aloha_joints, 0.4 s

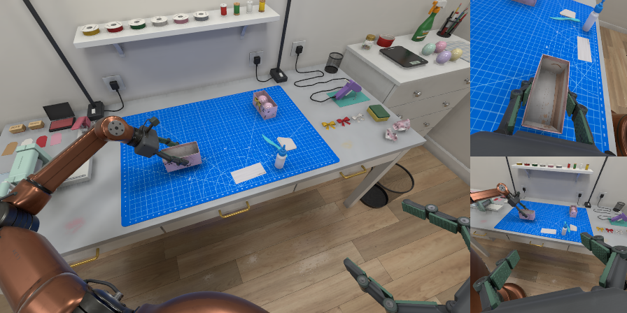R joints 64 65 14 131 -78 89 4, 443 -132 1113, 50 70 -50, 86 -43 26, 138. L joints 5 83 11 92 -67 64 -50, 603 461 823, 47 -47 -75, -71 -70 0, 65. Torso joints 200. Camera 222 34 1488, 55 27 -79, 44 -90 0
[0.090, 1.446, 0.189, 1.597, -1.164, 1.116, -0.874, 0.47, 1.114, 1.133, 0.251, 2.286, -1.361, 1.549, 0.078, 1.00, 0.200]

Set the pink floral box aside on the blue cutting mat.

[0.072, 1.417, 0.178, 1.584, -1.180, 1.103, -0.910, 0.45, 1.116, 1.135, 0.249, 2.287, -1.362, 1.549, 0.080, 1.00, 0.200]
